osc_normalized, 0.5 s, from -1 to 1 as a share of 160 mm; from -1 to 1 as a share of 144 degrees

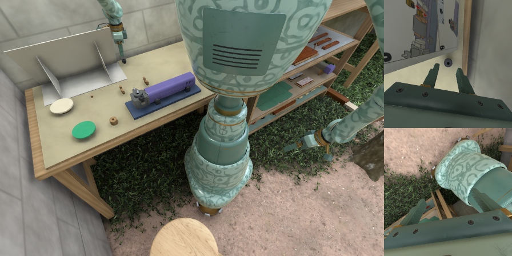R -23 -343 644, 11 44 -89, -53 78 32, 110. L 256 646 845, -4 7 -100, 85 53 0, 42. Base. Camera -634 -12 1408, 61 17 -77, 26 -97 -1

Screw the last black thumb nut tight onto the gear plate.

[0.000, 0.000, 0.000, 0.000, 0.000, 0.000, -1.00, 0.000, 0.009, -0.192, 0.000, 0.000, 0.000, 0.24, 0.000, 0.000, 0.000]
